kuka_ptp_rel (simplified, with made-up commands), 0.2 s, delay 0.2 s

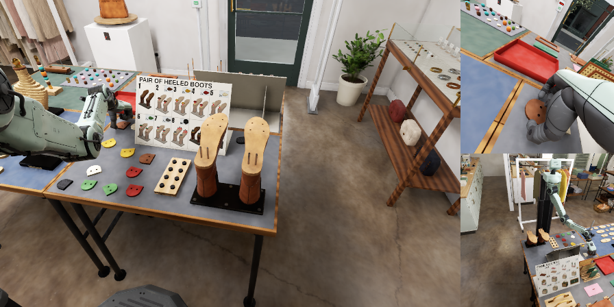R joints -30 37 57 -12 -57 35, 741 367 18, 0 17 -98, 100 1 0, 39, tips 19 16 140, 20 96 141, 8 52 89, -13 48 80. Torso joints 619. Base. Camera -103 -450 714, 73 21 -65, 29 -96 1

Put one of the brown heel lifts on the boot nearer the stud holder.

PTP_REL {A1 0.05, A2 0.41, A3 -1.18, A4 -0.04, A5 0.68, A6 0.11}
